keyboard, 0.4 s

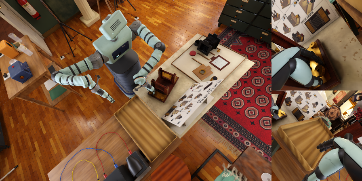R -363 783 319, 0 100 0, 77 0 -64, 81, tips 13 -10 103, 18 89 104, 3 90 105. L -60 997 424, 0 100 0, -91 0 41, 11, tips 1 -23 104, 24 -56 105, 6 -38 58. Base. Camera 1037, -18 89 41, 98 20 0

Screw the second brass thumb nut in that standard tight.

L> x4 thumb 8 -8 -1 index -5 9 -1
